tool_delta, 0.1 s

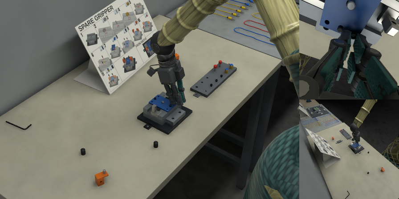R 105 1078 1337, 25 96 -15, 50 1 86, 8. Base. Camera 1164, 0 63 78, 100 0 0

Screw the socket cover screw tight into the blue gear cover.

R502493500516501557492 B500500500
